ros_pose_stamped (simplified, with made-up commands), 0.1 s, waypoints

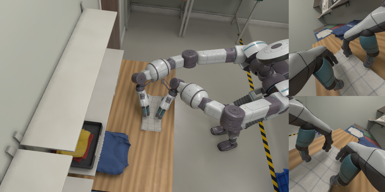R 951 -48 826, -16 8 -98, 16 99 5, 67, tips 21 14 153, 30 102 154, 6 102 154. L 857 -10 828, 19 -5 -98, -54 -84 -6, 67, tips 21 -14 153, 30 -101 154, 5 -102 154. Base. Camera 1257 766 2194, -19 -55 -81, -97 23 7
right_pose: {position: {x: 0.9508, y: -0.0477, z: 0.8255}, orientation: {x: -0.077, y: -0.993, z: -0.032, w: 0.085}}
right_gripper: {position: 0.0671}
right_thumb: {thumb_x: 0.0211, thumb_y: 0.0142, thumb_z: 0.1532}
right_index: {index_x: 0.0298, index_y: 0.1016, index_z: 0.1544}
right_middle: {middle_x: 0.0055, middle_y: 0.1018, middle_z: 0.1542}
left_pose: {position: {x: 0.8570, y: -0.0098, z: 0.8279}, orientation: {x: -0.954, y: 0.282, z: -0.099, w: 0.001}}
left_gripper: {position: 0.0672}
left_thumb: {thumb_x: 0.0212, thumb_y: -0.0140, thumb_z: 0.1532}
left_index: {index_x: 0.0298, index_y: -0.1014, index_z: 0.1542}
left_middle: {middle_x: 0.0054, middle_y: -0.1018, middle_z: 0.1545}
base: {forward: 0.0000, left: 0.0000, turn_left: 0.000}

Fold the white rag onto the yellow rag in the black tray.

right_pose: {position: {x: 0.9510, y: -0.0476, z: 0.8149}, orientation: {x: -0.079, y: -0.993, z: -0.031, w: 0.084}}
right_gripper: {position: 0.0662}
right_thumb: {thumb_x: 0.0212, thumb_y: 0.0142, thumb_z: 0.1532}
right_index: {index_x: 0.0298, index_y: 0.1011, index_z: 0.1545}
right_middle: {middle_x: 0.0056, middle_y: 0.1020, middle_z: 0.1542}
left_pose: {position: {x: 0.8572, y: -0.0100, z: 0.8173}, orientation: {x: -0.954, y: 0.282, z: -0.099, w: 0.001}}
left_thumb: {thumb_x: 0.0215, thumb_y: -0.0143, thumb_z: 0.1532}
left_index: {index_x: 0.0298, index_y: -0.1016, index_z: 0.1542}
left_middle: {middle_x: 0.0055, middle_y: -0.1011, middle_z: 0.1545}
base: {forward: 0.0000, left: -0.0005, turn_left: 0.001}
